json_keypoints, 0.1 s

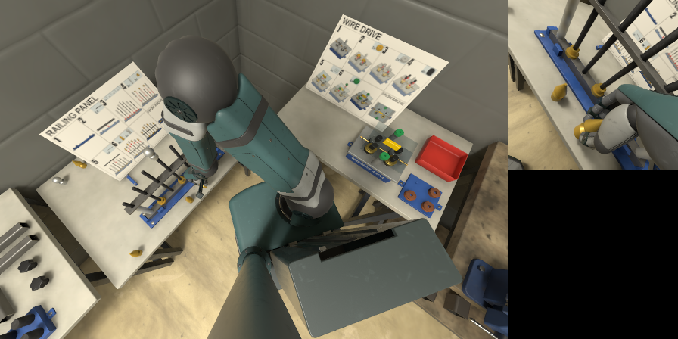R 277 305 62, -12 -15 -98, 61 77 -19, 13, tips 15 31 124, 24 59 125, 6 58 125. Base. Camera -6 158 814, 35 -10 -93, -28 -96 0
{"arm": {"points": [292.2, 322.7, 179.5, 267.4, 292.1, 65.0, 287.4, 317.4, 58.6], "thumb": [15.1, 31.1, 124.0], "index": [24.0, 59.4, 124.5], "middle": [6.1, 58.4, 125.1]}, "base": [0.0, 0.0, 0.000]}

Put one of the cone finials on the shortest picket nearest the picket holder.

{"arm": {"points": [296.2, 304.0, 219.8, 269.4, 274.4, 106.2, 282.1, 289.0, 101.1], "thumb": [16.0, 37.6, 122.0], "index": [23.2, 56.0, 123.6], "middle": [6.0, 55.4, 123.7]}}
